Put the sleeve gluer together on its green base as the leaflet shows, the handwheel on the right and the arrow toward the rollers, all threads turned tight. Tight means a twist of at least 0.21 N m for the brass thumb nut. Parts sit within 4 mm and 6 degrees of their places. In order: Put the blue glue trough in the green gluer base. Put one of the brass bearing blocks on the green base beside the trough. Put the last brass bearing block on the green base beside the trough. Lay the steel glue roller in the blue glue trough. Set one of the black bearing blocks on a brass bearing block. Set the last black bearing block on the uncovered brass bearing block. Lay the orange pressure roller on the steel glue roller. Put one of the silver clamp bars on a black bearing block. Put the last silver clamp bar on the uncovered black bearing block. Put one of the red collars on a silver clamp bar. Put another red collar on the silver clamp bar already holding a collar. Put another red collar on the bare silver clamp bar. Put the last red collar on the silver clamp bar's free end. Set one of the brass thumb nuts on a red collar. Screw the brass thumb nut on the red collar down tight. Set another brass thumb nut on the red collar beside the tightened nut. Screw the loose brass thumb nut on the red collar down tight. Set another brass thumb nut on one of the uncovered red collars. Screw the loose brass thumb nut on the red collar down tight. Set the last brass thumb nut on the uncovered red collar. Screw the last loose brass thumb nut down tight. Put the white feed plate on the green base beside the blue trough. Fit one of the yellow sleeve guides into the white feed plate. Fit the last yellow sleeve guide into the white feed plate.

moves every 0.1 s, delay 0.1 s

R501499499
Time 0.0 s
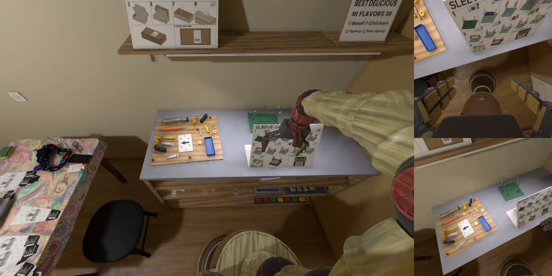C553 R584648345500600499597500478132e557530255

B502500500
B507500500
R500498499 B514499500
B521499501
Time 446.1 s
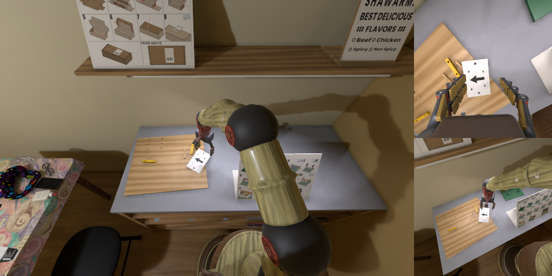C553 R499700381499600500584501446083e526563303

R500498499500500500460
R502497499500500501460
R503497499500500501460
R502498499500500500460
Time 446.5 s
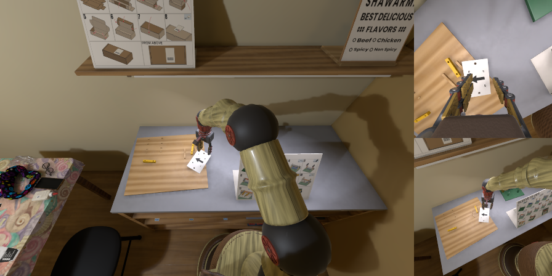C553 R499700381499600500584501446048e527563303

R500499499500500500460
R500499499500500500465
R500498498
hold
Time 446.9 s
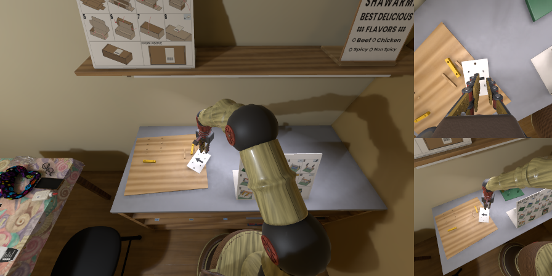C553 R499700381499600499584501446012e527563304

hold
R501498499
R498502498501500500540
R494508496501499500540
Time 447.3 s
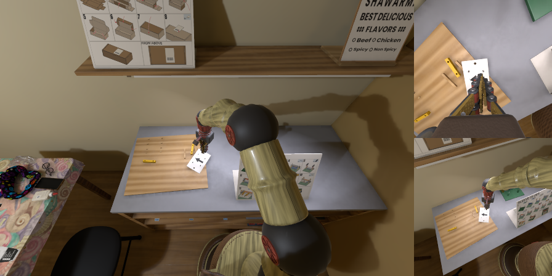C553 R499700381499600500584501446000e527563304

R490514493500498500540
R488517492500497499540
R487518492500497499540
R487517491501498500540
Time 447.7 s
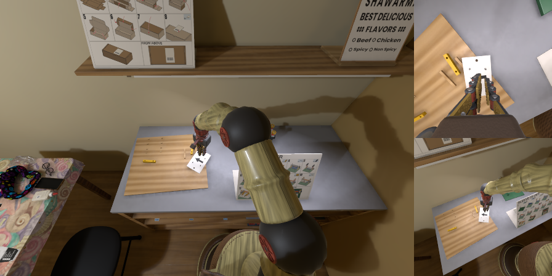C553 R495707379500600500586500448012e524565305

R488515492501498501540
R490514492501498500540
R492511494500498500540
R494508496500499500540
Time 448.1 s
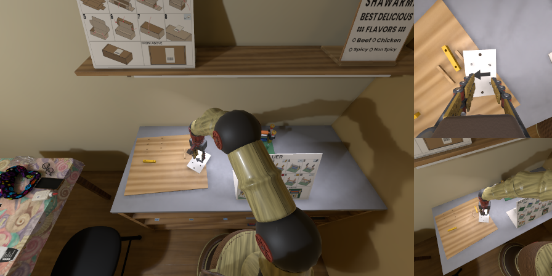C553 R490714376500600501587500451047e520569306

R496504498500500500540
R499501498500500500540
R501498498500500501540
R501497498500500501538
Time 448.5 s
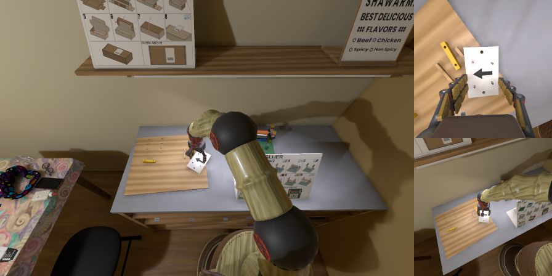C553 R488716375501600500587500451083e519571307

hold
hold
hold
hold
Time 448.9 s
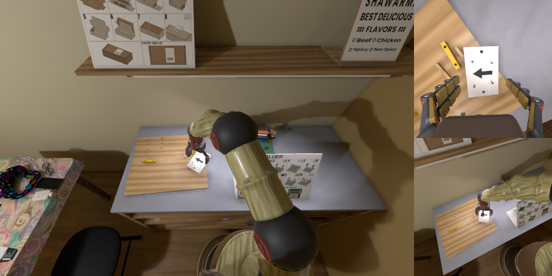C553 R488716375500600500587500451116e519570307

R501509499
R500519499
R500525498
R500522499501500500500
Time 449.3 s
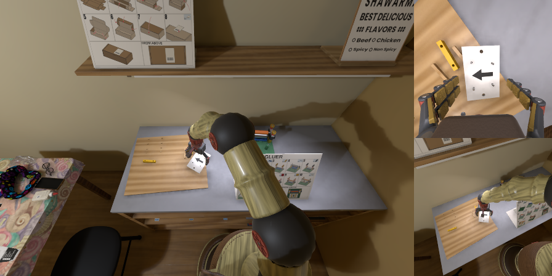C553 R488721375500600500587500451116e518573308

R500517499
R501511498
R501504499
hold
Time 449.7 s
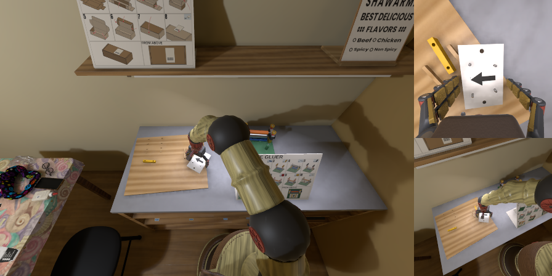C553 R488728375500600500587500451116e517578311

hold
R500498498500500500460
R500498498500500500460
R501498499500500500460
R501498499
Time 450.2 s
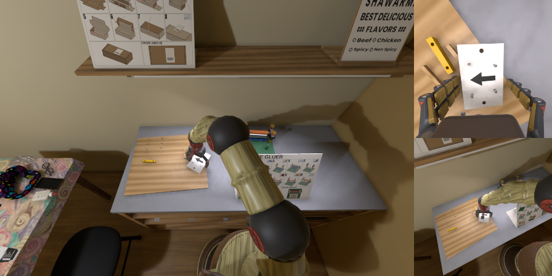C553 R488728375500600500587500451116e516578311

hold
R501498499500500500460
R501498499500500500460
R500499499500500500460
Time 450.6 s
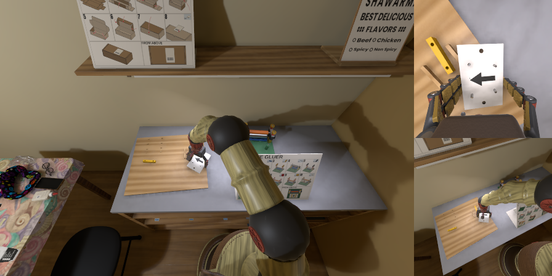C553 R488728375500600500587500451099e516578311

R500499499500500500490
R500499499500500500490
R500499499500500500490
hold
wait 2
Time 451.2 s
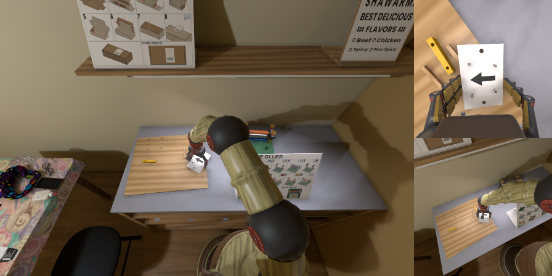C553 R488728375500600500587500451099e516578311

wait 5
R501487499
R501474498
R501461499
R504457499
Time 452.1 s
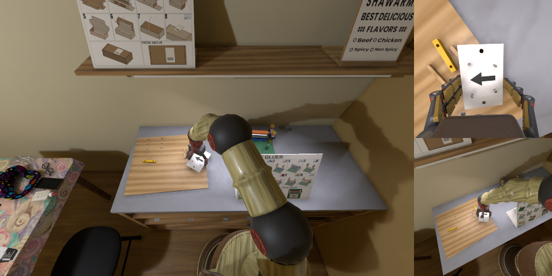C553 R488722375500600500587500451099e517575309

R512461502500503500500
R521469505499507500500
R533477508498511500500
R543481511498514500500
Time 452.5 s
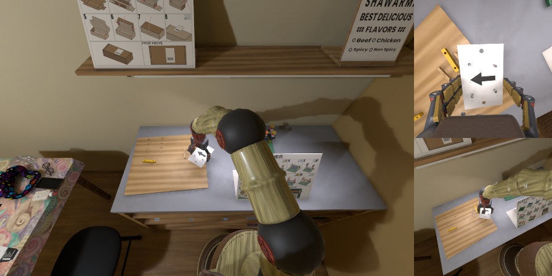C553 R494708377500600500584500446099e522567305

R551482512498517500500
R555482513498518499500
R556481513498518499500
R556482514498518499500
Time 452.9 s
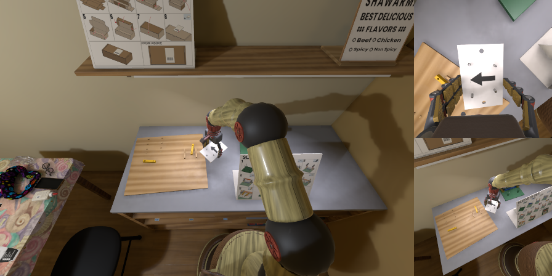C553 R514702382499600496569498427099e532563305

R556483514498518498500
R557485514498518498500
R557487514498518498500
R558490514498518498500
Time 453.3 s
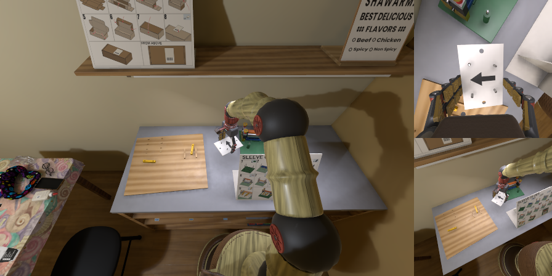C553 R536696388499600493548495412099e543562307

R558492514498518498500
R558492515498518498500
R558494514498518498500
R558495514498518498500
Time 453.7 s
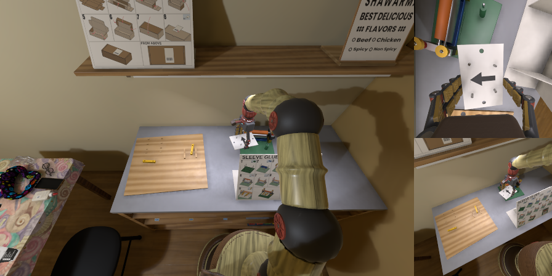C553 R560693394499599490523490403099e554565311

R555496513498517498500
R550497512499516497500
R540501511499513497500
R531508509499510498500
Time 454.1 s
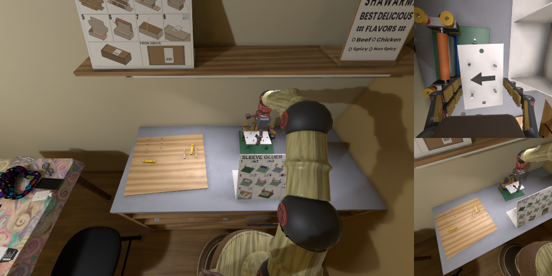C553 R581693399499599487499487401099e564571316

R518518507
R509526505
R502528504501500499500
R501525503
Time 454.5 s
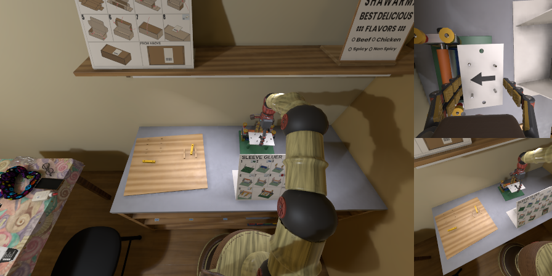C553 R587701402499599486493486401099e569578321

R500517502
R500511500
R500504500
hold
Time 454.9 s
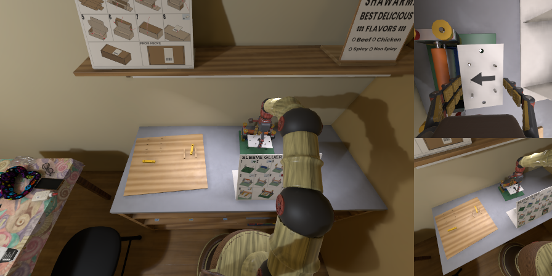C553 R587709404500599487492487401099e569583324

hold
hold
hold
hold
hold
R500498498
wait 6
R502503499
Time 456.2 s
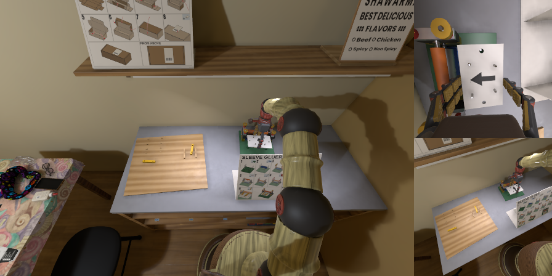C553 R587709404500599487492487401099e569583324

R503508499
R503510499
R502507499
R501505499
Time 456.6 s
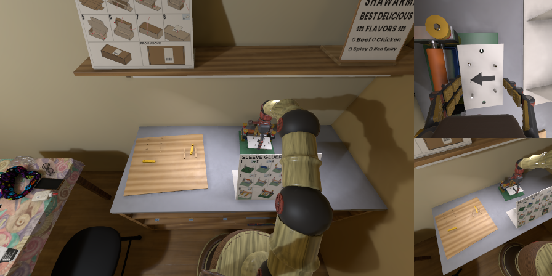C553 R588713404499599486492486401099e570586325

R501504498
R501504498
R501504499
R501503499
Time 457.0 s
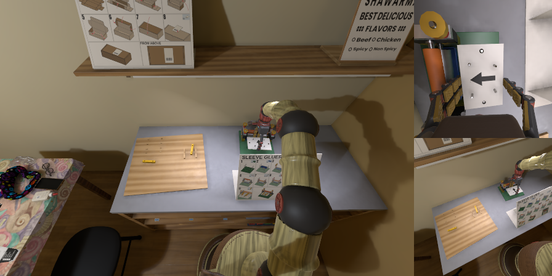C553 R588715404500599487492487401099e570587326

hold
hold
hold
R500501499
R500505499
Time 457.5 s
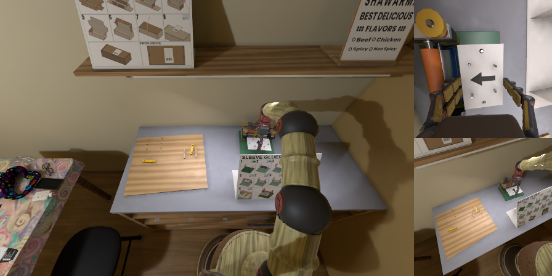C553 R588716404499599487492487401099e570588326

R500505499
hold
hold
R501503499500500500510
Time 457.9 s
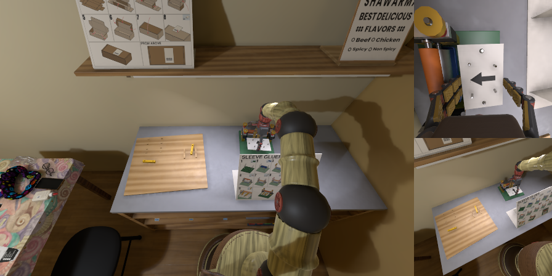C553 R588717404500599486492486401099e570589328

R501503499500500500508
hold
hold
hold
hold
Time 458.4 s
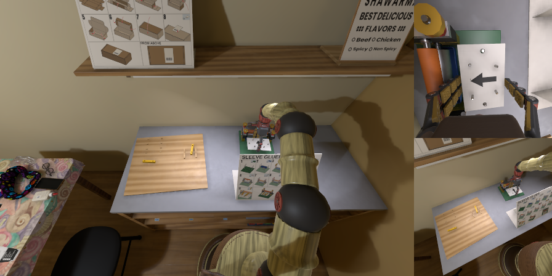C553 R588719404500599486492486401107e570590327

hold
hold
hold
hold
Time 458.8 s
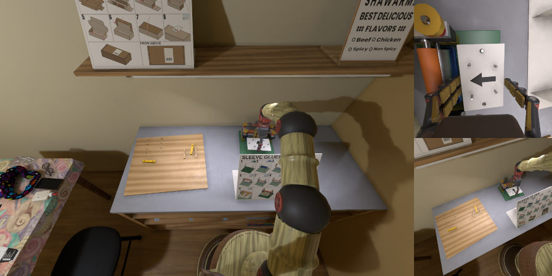C553 R588718404500599486492486401107e570589327

R500487499
R500474498
R500461498
R501458497
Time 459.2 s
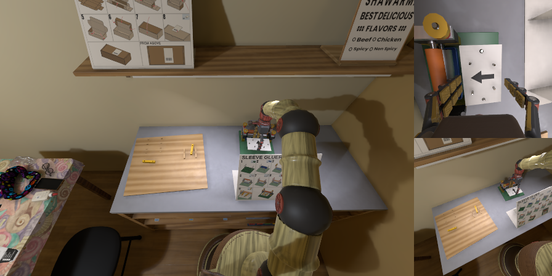C553 R588712403500599487492487401107e570586325

R501457498
R500459499
R496465498
R490471497500500500460
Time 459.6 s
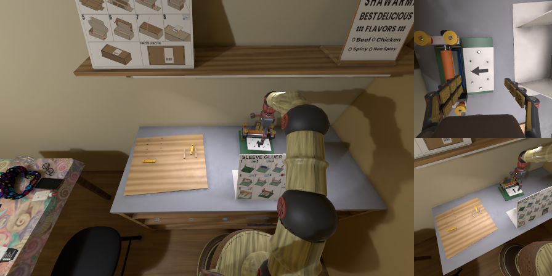C553 R588696404500599487492487401107e569577321

R480482495500500500460
R470490494500500500460
R458497491500499500500
R450498491501499501500
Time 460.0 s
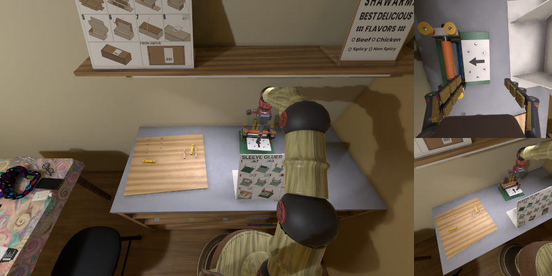C553 R578690402500599487492487401105e564572318

R445499489501500501460
R445498489502500501460
R444499490502500500460
R444500490501500501460
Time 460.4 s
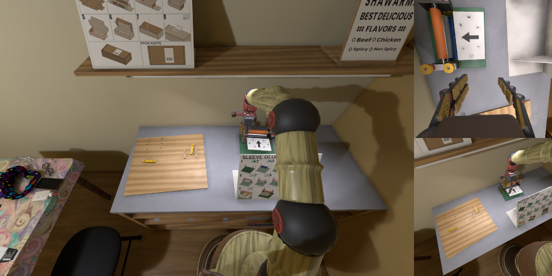C553 R556690399500599489493489401074e555567314

R444500490501500501463
R445502490
R445503489501499501500
R444504489501499501500
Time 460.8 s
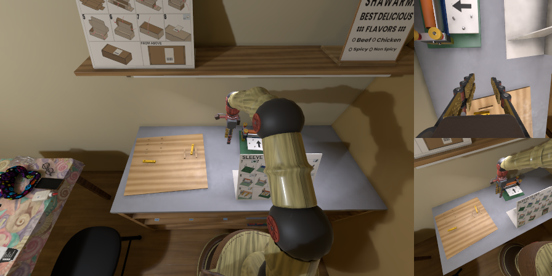C553 R533691395500600490493490401037e544565312

R444505489
R445506490502500501500
R445507491
R445507490
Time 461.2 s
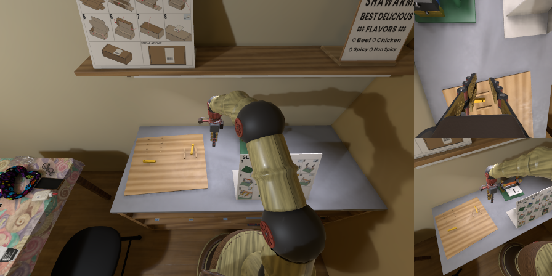C553 R511694392500600492494492400032e533566310

R445508490501500501500
R445509490502500501500
R445508490
R445507490501499501500
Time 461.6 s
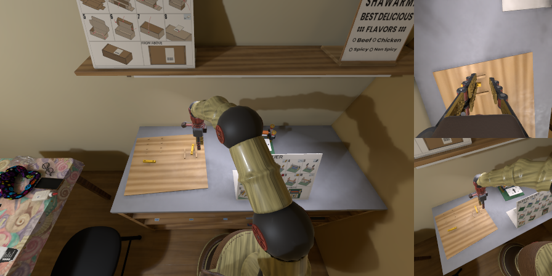C553 R488698388500600494494494400032e522569310

R446508489501499501500
R445508490
R445508489502500501500
R445507490
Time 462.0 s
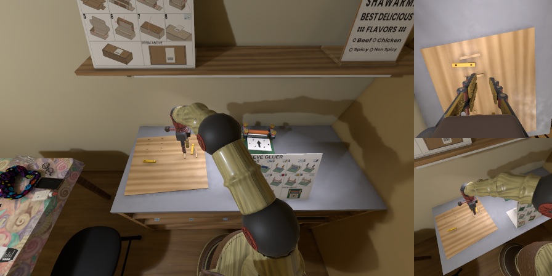C553 R465702385500600495495495400032e510574309

R445507490502500501500
R446508490
R445509490502499501500
R446508490
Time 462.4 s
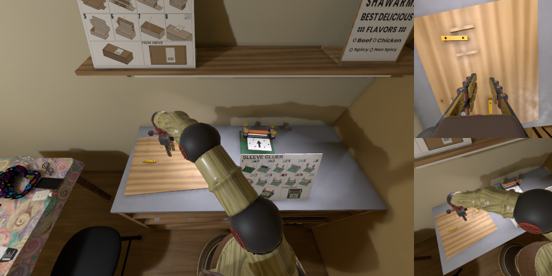C553 R443706381501600497495497400032e498582308

R448507490
R452507491501500501500
R457506492
R463504492502500501500
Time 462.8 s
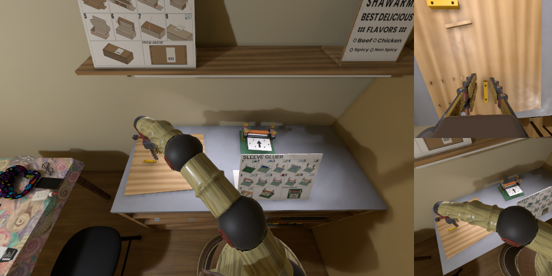C553 R422710378501600499496499400032e487592307

R470503493
R476502494
R483501496
R489500497
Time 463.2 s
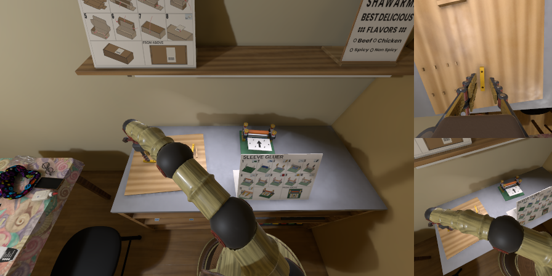C553 R410712376500600500496500400032e480600306

R495498498
hold
hold
hold
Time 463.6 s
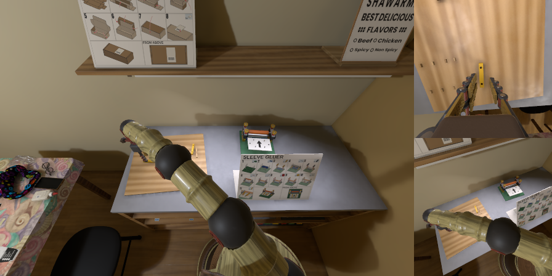C553 R408712376500600500496500400032e478603306

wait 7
R502498498
hold
hold
R501497499
R501499499
R501508500
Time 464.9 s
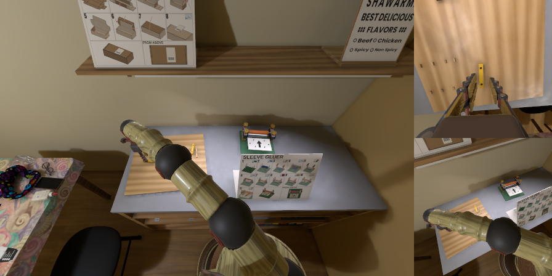C553 R408712376500600500496500400032e478603306

R502519501
R502526501
R501525501
R501519499
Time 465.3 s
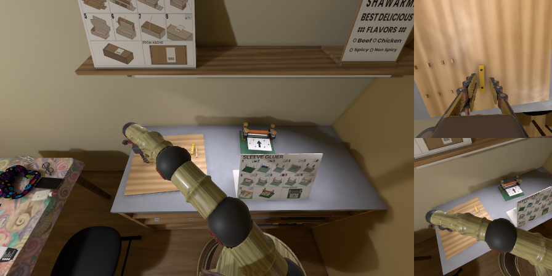C553 R408719377500600500496500400032e477608307

R501512498
R501504498
hold
hold
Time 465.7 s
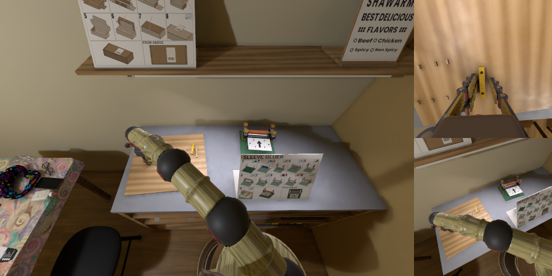C553 R408726377500600500496500400032e477612308

R501497499500501500468
hold
hold
hold
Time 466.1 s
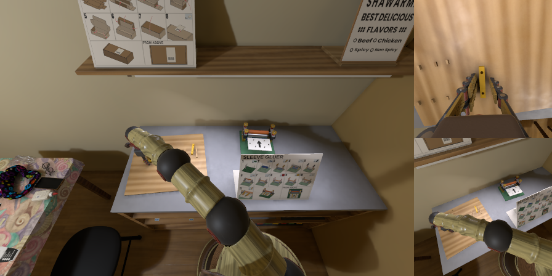C553 R408726377500600500495500400032e477612308

hold
hold
hold
hold
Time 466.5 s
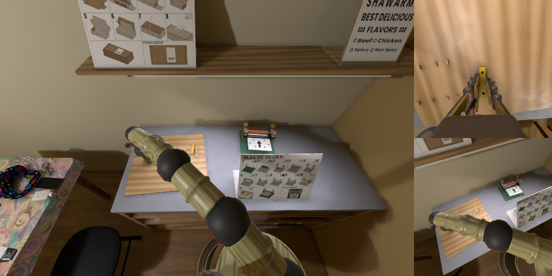C553 R408726377500600500495500400014e477612308

hold
hold
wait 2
R502486498
R502474498
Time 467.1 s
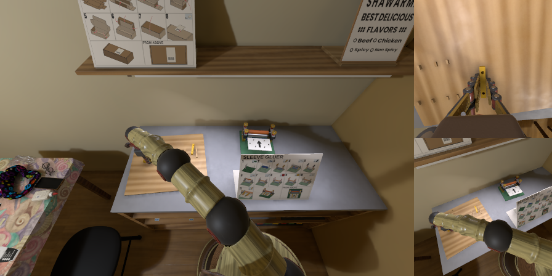C553 R408726377500600500495500400013e477612308

R501461498
R504461497
R510464499500498500500
R519472501500496500500
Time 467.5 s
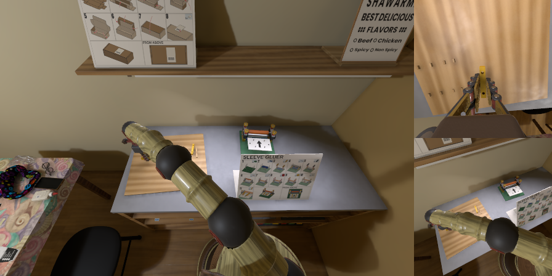C553 R408714377500600500495500400013e478603306

R530481503500494500500
R538488504500492499500
R548492505500490499500
R554492506500489499500
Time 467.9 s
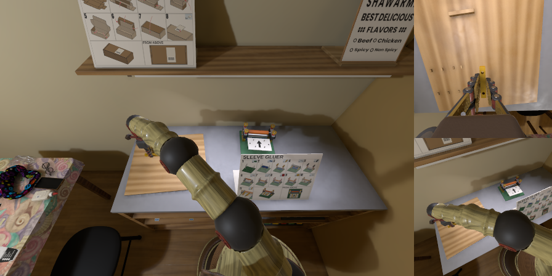C553 R419706378500600500503500400013e485592306

R557491507500488500500
R557491506500488499500
R557491506500488499500
R557491507500488499500
